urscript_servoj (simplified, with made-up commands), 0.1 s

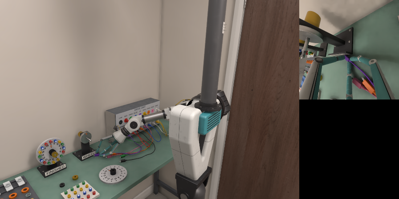R joints 60 45 -82 86 -99 27 -15, 656 -36 14, 49 56 -67, -44 -50 -75, 15, tips 0 -22 199, 9 5 200, -8 5 199. Torso joints 399. Base. Camera -272 614 716, 61 -74 -29, -77 -64 2
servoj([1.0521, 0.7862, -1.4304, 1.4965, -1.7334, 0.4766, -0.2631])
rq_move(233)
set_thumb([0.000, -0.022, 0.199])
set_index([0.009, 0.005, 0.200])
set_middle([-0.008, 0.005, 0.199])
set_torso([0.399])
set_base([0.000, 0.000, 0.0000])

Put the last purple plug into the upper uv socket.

servoj([1.0512, 0.7846, -1.4310, 1.4940, -1.7324, 0.4768, -0.2650])
rq_move(244)
set_index([-0.007, 0.000, 0.195])
set_middle([0.005, 0.000, 0.196])
set_base([0.000, 0.000, -0.0003])
